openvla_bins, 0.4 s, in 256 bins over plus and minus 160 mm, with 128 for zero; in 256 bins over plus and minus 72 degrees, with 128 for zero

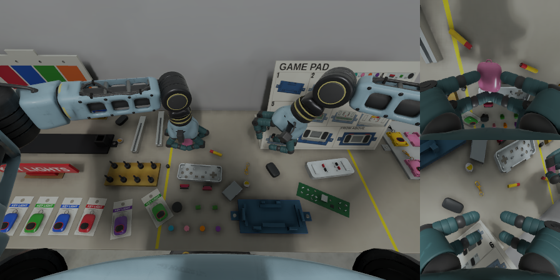R 159 2 530, -40 48 78, -76 -65 1, 28, tips 19 -22 109, 19 22 109, -19 22 109, -19 -22 109. L -71 20 581, 4 57 82, 100 2 -6, 26, tips 19 22 108, 19 -21 109, -19 -6 108, -19 6 108. Base. Head 0 56. Camera 1323, 0 -56 -83

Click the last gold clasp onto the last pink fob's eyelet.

49 107 152 132 103 144 63 128 128 128 128 128 128 128 128 128 128 128 128 128 125 111 118 168 123 25 128 125 127 128 133 125 128 131 125 128 125 125 128 128 128 128 128
